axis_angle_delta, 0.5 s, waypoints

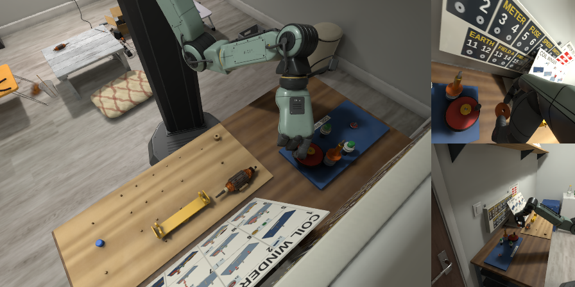R 606 292 121, -1 -1 -100, 97 -24 0, 19, tips 22 30 129, 23 82 131, 8 54 78, -13 51 69. Base. Camera 902 35 673, -54 9 -84, 23 97 -5

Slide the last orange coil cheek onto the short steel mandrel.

position: 3.0 10.4 3.8; rotation: 0.04 -0.02 1.00 14.9; gripper: 0.3; thumb: 0.0 0.2 -0.1; index: 0.0 -0.4 -0.2; middle: 0.0 0.0 0.0; ring: 0.0 0.0 0.0
base: 0.0 0.0 0.0
